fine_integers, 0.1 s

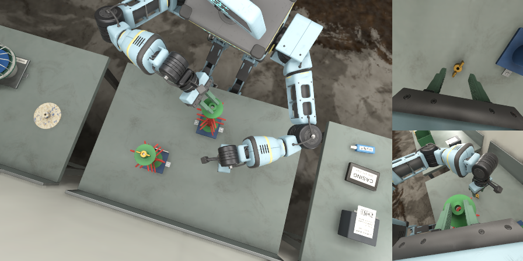R 430 112 1118, 0 71 -70, 100 0 0, 28. L 544 252 857, 0 -1 -100, -91 -42 0, 53. Camera 686 201 1960, -18 -11 -98, -53 85 0
43007,11227,111806,-17542,-17552,-7292,2807,54378,25214,85727,26396,-16926,66,5304

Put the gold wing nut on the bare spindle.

42986,11449,111804,-17541,-17540,-7321,26,54302,25125,85608,26502,-16903,-10,5304
